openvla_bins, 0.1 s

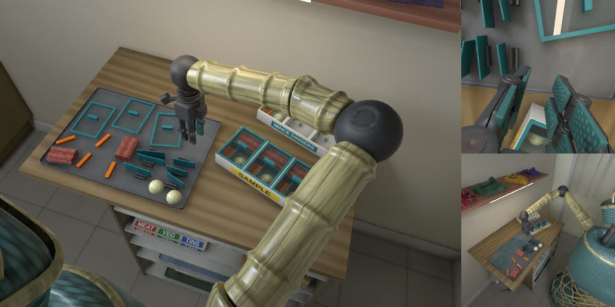R -118 -64 1079, -2 63 78, 50 -67 55, 30. Base. Camera 954, 5 -58 -82

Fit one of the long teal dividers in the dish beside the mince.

112 135 122 129 125 126 69 128 128 128
